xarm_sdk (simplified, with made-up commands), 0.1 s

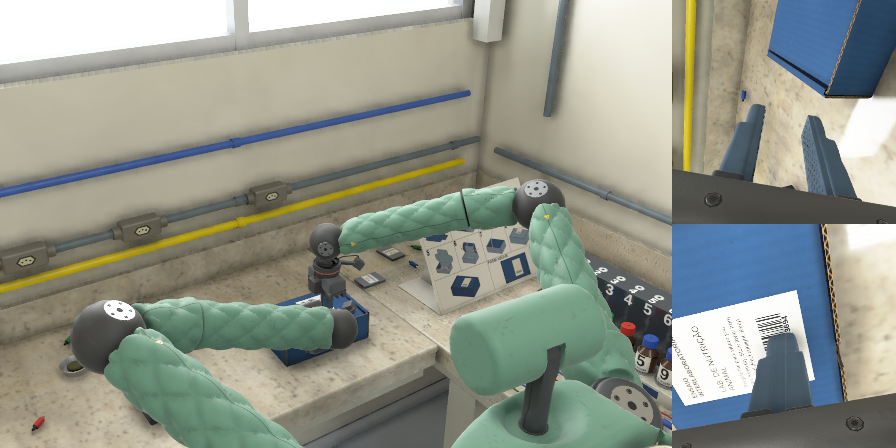R 843 -147 89, 0 0 -100, -100 4 0, 0. L 756 -3 158, 88 -4 -47, -47 1 -88, 30. Base. Camera -460 704 1121, 74 -50 -45, -56 -83 1
right.set_servo_cartesian([842.5, -147.4, 88.8, -179.8, 0.0, -92.2])
right.set_gripper_position(0)
left.set_servo_cartesian([756.4, -3.3, 157.9, -118.0, -0.4, -92.1])
left.set_gripper_position(232)
base.move(0.0, 0.0, 0.0)

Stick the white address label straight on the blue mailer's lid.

right.set_servo_cartesian([843.8, -146.9, 84.3, -179.9, 0.1, -92.2])
left.set_servo_cartesian([757.1, -3.4, 157.0, -118.0, -0.4, -92.1])
